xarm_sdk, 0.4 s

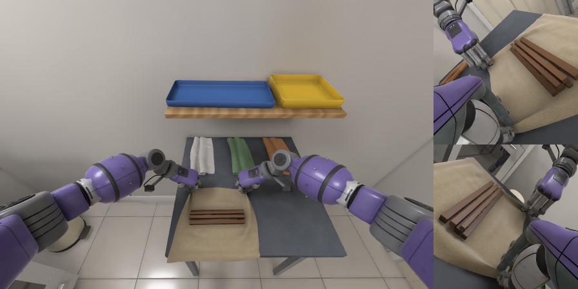R 484 -119 20, 12 0 -99, 0 100 0, 0, tips 16 44 122, 21 56 125, 4 53 124, -12 50 122. L 487 107 21, 12 0 -99, -1 100 0, 0, tips 16 -44 122, 21 -57 125, 4 -54 124, -13 -51 122. Base. Head 0 45. Camera 131 0 632, 71 0 -70, 0 -100 0
right.set_servo_cartesian([483.8, -118.8, 20.3, 180.0, 7.0, -179.8])
right.set_gripper_position(0)
right.move_thumb(16.0, 43.9, 122.4)
right.move_index(21.4, 55.8, 125.2)
right.move_middle(3.9, 53.2, 124.2)
right.move_ring(-12.5, 50.4, 121.9)
left.set_servo_cartesian([487.3, 107.0, 20.7, -179.9, 6.6, -179.7])
left.set_gripper_position(0)
left.move_thumb(16.1, -43.9, 122.3)
left.move_index(20.8, -56.9, 125.3)
left.move_middle(3.9, -54.4, 123.7)
left.move_ring(-12.6, -51.4, 121.9)
base.move(0.0, 0.0, 0.0)
head.move(0.0, 44.7)

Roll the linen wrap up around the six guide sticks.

right.set_servo_cartesian([506.4, -119.4, 20.3, 180.0, 8.7, -179.8])
right.move_thumb(16.9, 51.8, 119.4)
right.move_index(20.2, 48.3, 123.0)
right.move_middle(4.1, 51.4, 123.3)
left.set_servo_cartesian([508.0, 107.6, 20.5, -180.1, 8.6, -179.6])
left.move_thumb(16.8, -51.9, 119.4)
left.move_index(20.3, -48.7, 122.1)
left.move_middle(4.0, -52.9, 123.0)
left.move_ring(-12.6, -51.3, 121.9)
base.move(-0.2, 0.0, 0.0)
